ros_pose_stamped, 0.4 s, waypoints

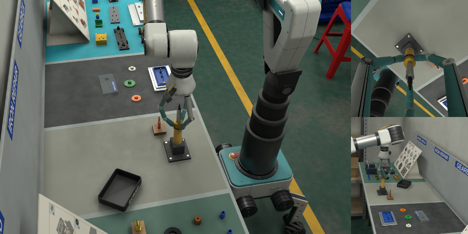R 420 177 132, 0 -1 -100, 36 -93 1, 21, tips 0 -17 198, 15 10 199, -14 9 199. Camera 624 996 973, -17 -70 -69, -98 20 3
pose: {position: {x: 0.4197, y: 0.1769, z: 0.1320}, orientation: {x: 0.983, y: 0.183, z: -0.001, w: 0.003}}
gripper: {position: 0.0213}
thumb: {thumb_x: 0.0000, thumb_y: -0.0167, thumb_z: 0.1984}
index: {index_x: 0.0147, index_y: 0.0096, index_z: 0.1990}
middle: {middle_x: -0.0141, middle_y: 0.0094, middle_z: 0.1987}

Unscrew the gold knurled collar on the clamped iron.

pose: {position: {x: 0.4193, y: 0.1782, z: 0.1334}, orientation: {x: 0.754, y: 0.657, z: 0.001, w: 0.003}}
gripper: {position: 0.0064}
thumb: {thumb_x: 0.0000, thumb_y: 0.0056, thumb_z: 0.1903}
index: {index_x: -0.0133, index_y: -0.0114, index_z: 0.1850}
middle: {middle_x: 0.0150, middle_y: -0.0075, middle_z: 0.1856}
